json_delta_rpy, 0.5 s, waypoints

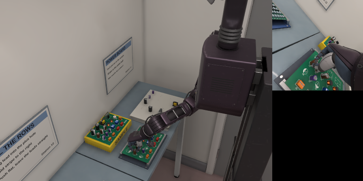R 369 19 849, 2 0 -100, 100 7 2, 4, tips 13 27 104, 13 51 106, 6 38 53, -8 36 47, -18 35 43. Base. Camera 63 790 1792, 29 -76 -59, -94 -33 -3

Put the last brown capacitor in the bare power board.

{"arm": {"position": {"x": -0.6, "y": -1.2, "z": 3.1}, "rotation": {"roll": -0.3, "pitch": -0.9, "yaw": 0.7}, "grip": 0.00, "thumb": {"thumb_x": 0.5, "thumb_y": 11.8, "thumb_z": -3.2}, "index": {"index_x": 1.6, "index_y": -11.6, "index_z": -3.8}, "middle": {"middle_x": 0.0, "middle_y": 0.0, "middle_z": -0.1}, "ring": {"ring_x": -0.1, "ring_y": -0.7, "ring_z": 0.5}, "little": {"little_x": 0.3, "little_y": 0.0, "little_z": 0.0}}, "base": {"forward": -0.3, "left": -0.2, "turn_left": 0.0}}
